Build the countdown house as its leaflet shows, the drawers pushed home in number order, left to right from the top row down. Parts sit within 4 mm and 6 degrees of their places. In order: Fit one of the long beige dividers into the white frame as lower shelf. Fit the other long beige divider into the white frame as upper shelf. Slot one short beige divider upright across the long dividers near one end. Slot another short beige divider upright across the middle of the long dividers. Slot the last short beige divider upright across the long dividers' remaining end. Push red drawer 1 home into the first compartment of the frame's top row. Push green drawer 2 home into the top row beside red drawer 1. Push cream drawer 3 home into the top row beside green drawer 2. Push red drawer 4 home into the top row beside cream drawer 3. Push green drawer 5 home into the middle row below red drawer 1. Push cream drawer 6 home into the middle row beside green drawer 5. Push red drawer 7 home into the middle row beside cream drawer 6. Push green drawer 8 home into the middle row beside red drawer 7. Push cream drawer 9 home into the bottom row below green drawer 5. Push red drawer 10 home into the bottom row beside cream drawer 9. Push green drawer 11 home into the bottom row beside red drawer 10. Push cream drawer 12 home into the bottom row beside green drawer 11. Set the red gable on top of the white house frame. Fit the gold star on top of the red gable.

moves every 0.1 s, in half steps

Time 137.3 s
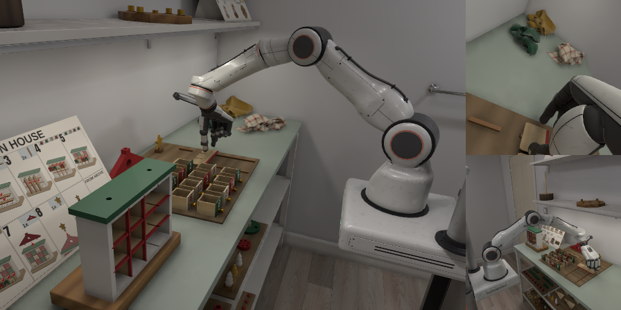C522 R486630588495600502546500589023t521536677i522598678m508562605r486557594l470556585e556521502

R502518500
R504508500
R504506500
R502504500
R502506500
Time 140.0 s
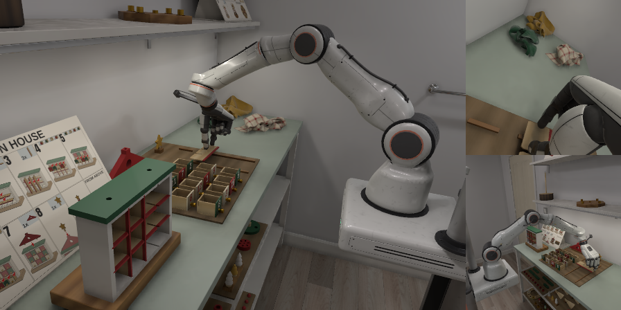C522 R487625587495600502546500589014t522539677i522587679m509562596r487557584l470558576e557518501

R500430444500496500500m500500496r499501496l500501497
R499434422500496500500m500500496
R498442406500496500500
R498450398498496500500m500501497r500502499l500501499
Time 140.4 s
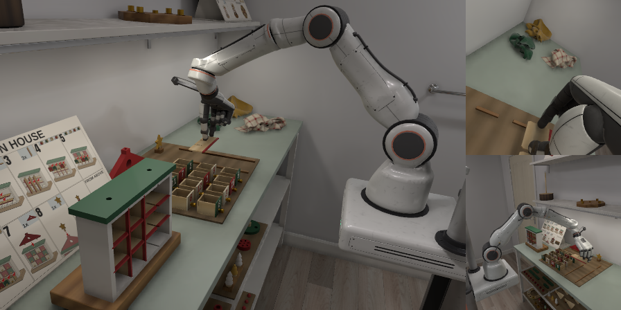C522 R486613575494600503543500590014t522539677i522587679m509562591r486558581l469559573e563506491

R500454398498496498500
R500456394498496498500
R500458394498496498500m500501499r499502499
R498458394498494500500
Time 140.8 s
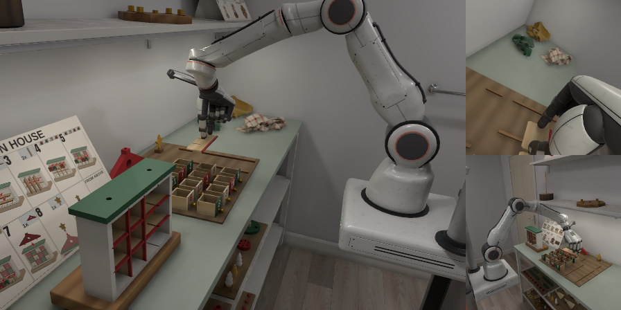C522 R486602550494600503540499592015t522539677i522587679m509563589r486560580l469560573e569497479

R498458394
R500458394498496498500
R498460396498496498500
R498458394498494500500
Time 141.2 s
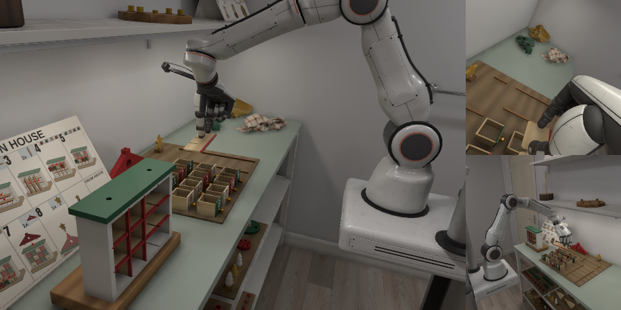C522 R485593527493600504537499593015t522539677i522587679m509564589r485561580l469560573e575491470

R498458394
R498458394496496498500
R496458398496496498500
R492456400498496500500
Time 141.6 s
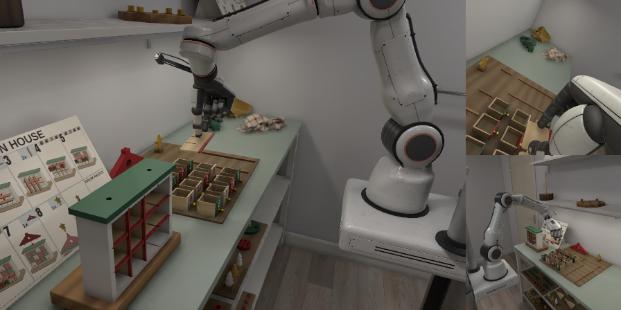C522 R484584504493600503534499594015t522539677i522587679m509564589r485561580l469560573e580488462

R486452396498494500500
R480452399498494500500
R476454399498496500500
R474460399498496500500
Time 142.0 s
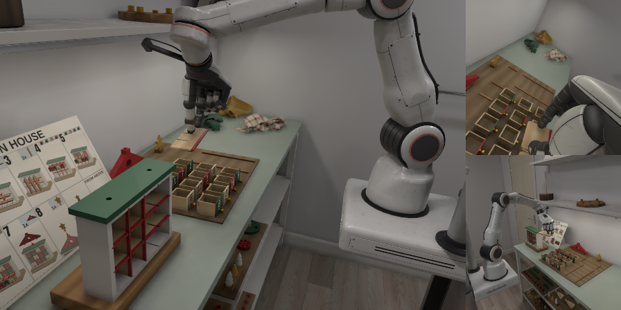C522 R480574482492600503531499595015t522539677i522587679m509564589r485561580l469560573e580488456

R472470397498494500500
R472480395498494500500
R472488395
R470490391498496500500
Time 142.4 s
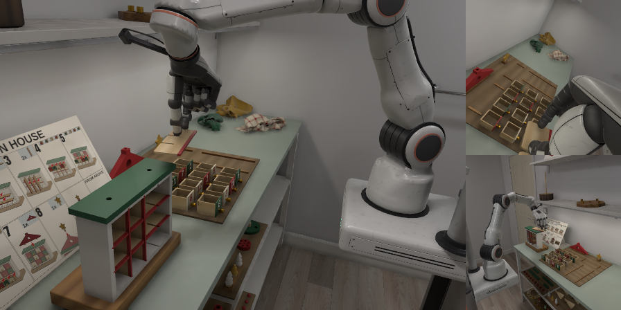C522 R473569459492600503528499596015t522539677i522587679m509564589r485561580l469560573e574492449

R470494393498494500500
R470500395498494502500
R474508411498494502500
R481520427
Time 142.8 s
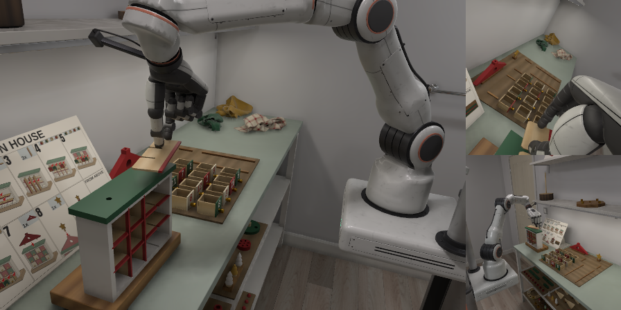C522 R467569437492600503524499597015t522539677i522587679m509564589r485561580l469560573e565500439

R488528452498496500500
R495530476
R500524494
R502514502
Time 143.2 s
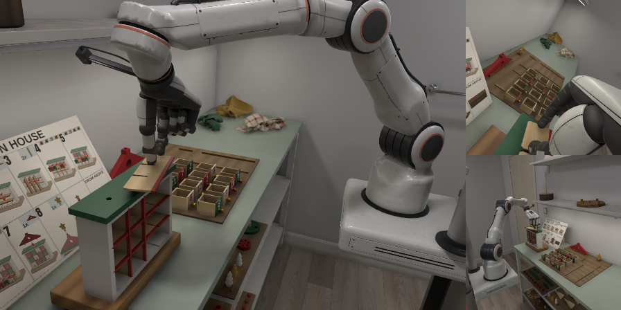C522 R465574430492600503523499597015t522539677i522587679m509564589r485561580l469560573e562504436

R502506502
R502500500498500502500
hold
hold
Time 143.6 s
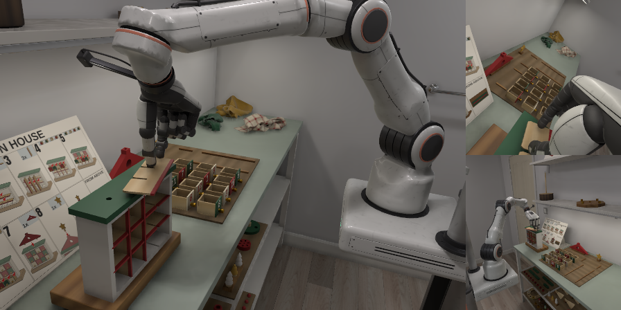C522 R465576430492600502523500597015t522539677i522587679m509564589r485561580l469560573e562503436

hold
hold
R504498504
R504498506
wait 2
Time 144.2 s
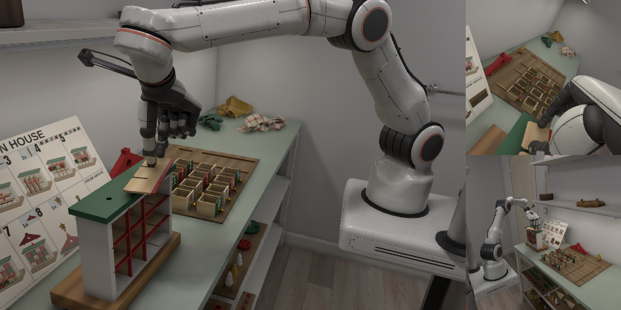C522 R465576430492600502523500597015t522539677i522587679m509564589r485561580l469560573e563503436

hold
R504502502498500498500
R504506502498498496500
R504506502
R504504500498500498500
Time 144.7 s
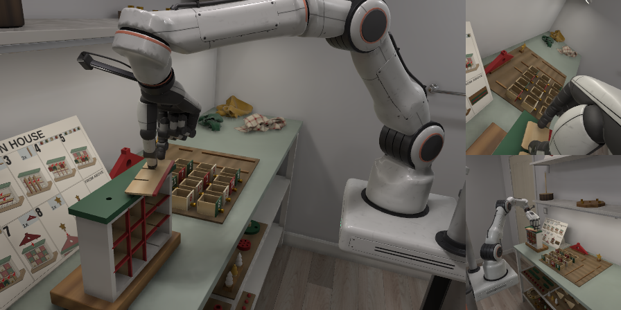C522 R465577430493600501522500598015t522539677i522587679m509564589r485561580l469560573e562503436

R504502502
hold
hold
hold
Rt500514497i501488496m500500502r500500501l501499501
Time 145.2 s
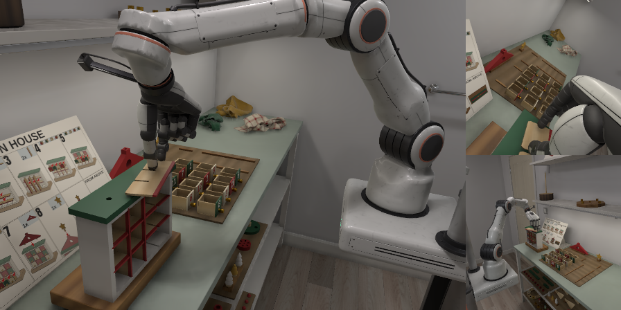C522 R465578430494600500522501597015t522539677i522587679m509564589r485561580l469560573e562503436

Rt500507498i500497498m500501505r500497504l500500503
R502496500t500500499i500506499m500498512r500499507l501498506
Rt500497499i500509499m500499509r500498508l501498506
Rt499495500i499509500m500499506l501498505
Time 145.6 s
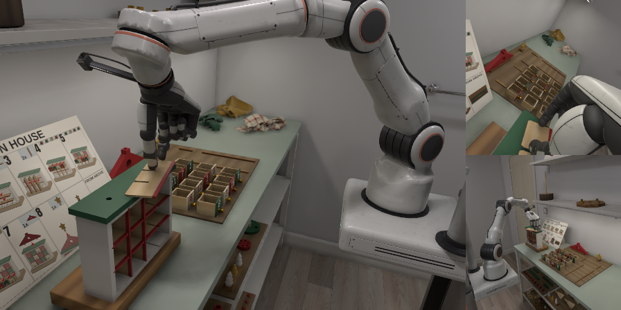C522 R465578430494600500522501598015t522540676i522591678m509562597r486559585l469558577e562504436

Ri499505500m500500503r500500503
Rm500500503r500500503l500500502
Rm500500503r500500503l500500502
R504496502i500499500m500500503r500500503l500500502
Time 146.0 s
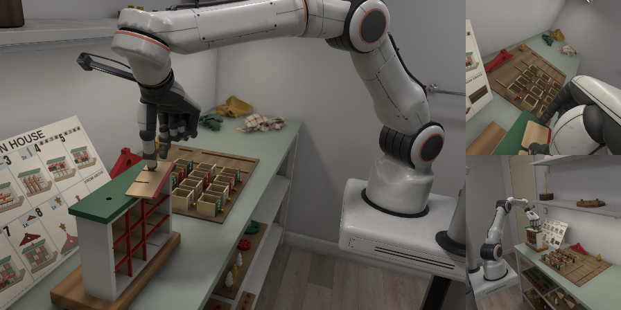C522 R465578430494600500522501598023t521535677i521598678m509562602r486558591l469557582e562504436

R504490502m500500503r500500502l500500502
R504482502502494500500r500499502l501499502
R502474500504482496500
R504472496508462488500
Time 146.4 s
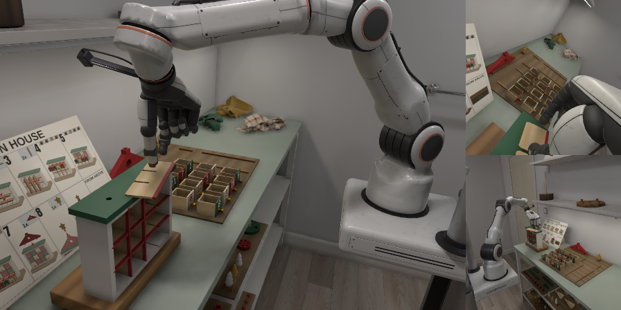C522 R465575430495600501516499599023t521535677i522597678m509562605r486557593l470556584e563503436

R506476494515440479500
R512486488521424473500
R515490483525420469500
R517492479529420467500
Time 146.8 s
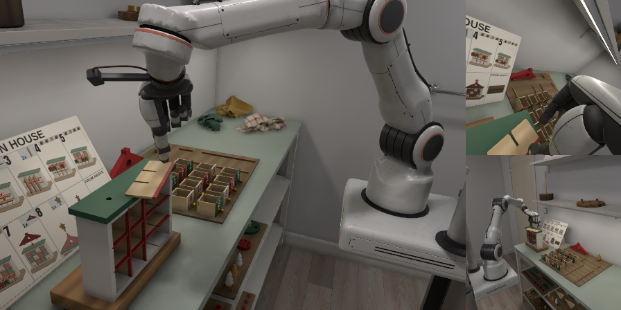C522 R468571429511598517463488592023t521535677i522597678m509562605r486557594l470556584e569498435

R519496477529422467500
R523500477533422465500
R527504477535426465500
R529506475537426464500
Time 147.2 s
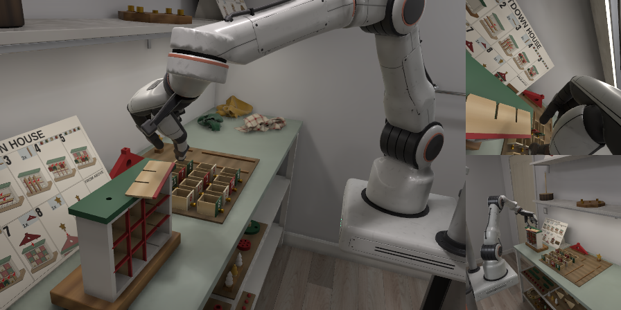C522 R472571425518585550415488551023t521535677i522597678m509562605r486557594l470556584e577494434

R529508475537428464500
R531510477541430464500
R531512479543430464500
R531514479545430464500
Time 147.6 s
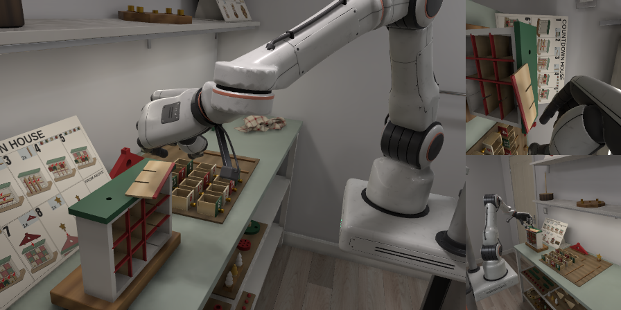C522 R477572421503560580400507498023t521535677i522597678m509562605r486557594l470556584e585490434

R531516481545432466500
R531518483547434466500
R529518485549436466500
R527520487551434466500
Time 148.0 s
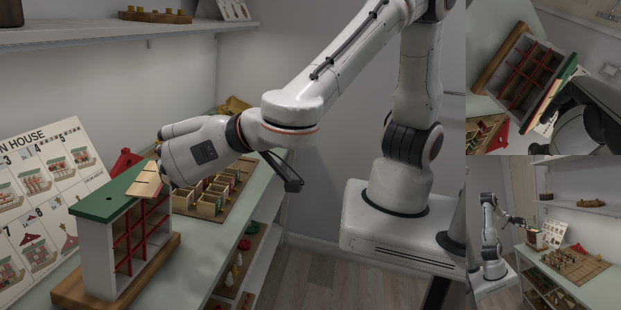C522 R481574418474534590415536462023t521535677i522597678m509562605r486557594l470556584e592487436

R524522491551436468500
R520524495553436470500
R516526495555436472500
R512526498555436472500
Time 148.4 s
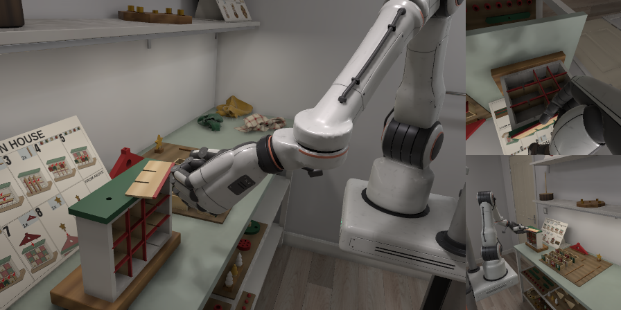C522 R484578414432506573456576452023t521535677i522597678m509562605r486557594l470556584e598484440

R506524502557438474500
R500522506557438476500
R494520506557436478500
R486514509551442480500
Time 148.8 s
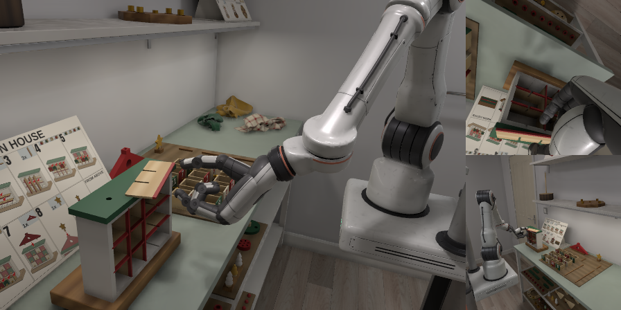C522 R482583412406497533490597478023t521535677i522597678m509562605r486557594l470556584e602482445

R480510511543452486500
R478504507530468491500
R482502505512486496500
R488498502
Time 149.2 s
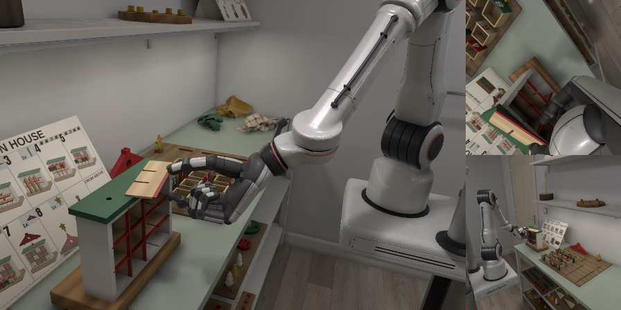C522 R477584412400500507500600501023t521535677i522597678m509562605r486557594l470556584e602482448

hold
hold
hold
hold
R496498502
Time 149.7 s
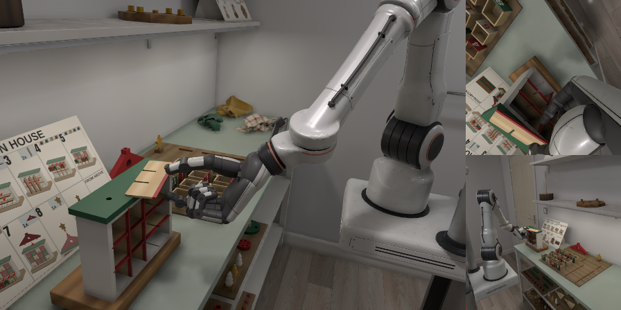C522 R477584412400500507500600500023t521535677i522597678m509562605r486557594l470556584e602482448

R490498504
R484498507
R482496507498502502500
R484496507
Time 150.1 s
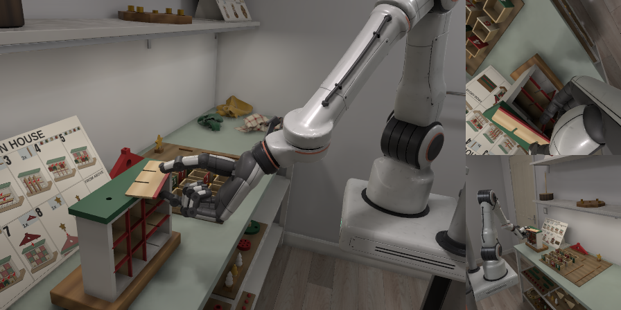C522 R473584413400500508500600500023t521535677i522597678m509562605r486557594l470556584e600482447

R490498504
R496498502
hold
hold
Rt501503500i500497500
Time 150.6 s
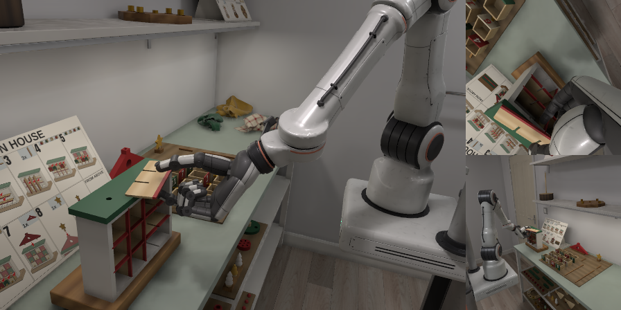C522 R472584413400499508499600499023t521535677i522597678m509562605r486557594l470556584e599483447

Rt501505500i500495500
Ri500495500
Rt500504500i500495500
Rt500504500i500495500
